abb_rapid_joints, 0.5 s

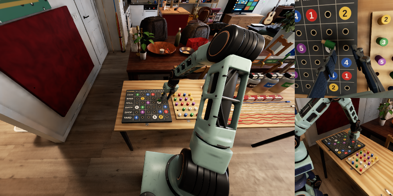R joints 13 44 21 103 -17 30 -6, 556 56 883, 11 11 -99, 37 -93 -6, 42. Torso joints 403. Base. Camera -3 144 1535, 64 8 -77, 12 -99 0
MoveAbsJ [13.1,43.6,20.9,102.9,-16.5,29.9,-5.8], vmax, fine, tool0;
g_MoveTo 42.4;
Set_torso [403.5];
Set_base [0.0,0.0,0.0];

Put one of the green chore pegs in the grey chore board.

MoveAbsJ [27.5,46.5,34.0,107.9,-18.3,21.0,-25.7], vmax, fine, tool0;
Set_base [-0.1,-0.1,0.0];
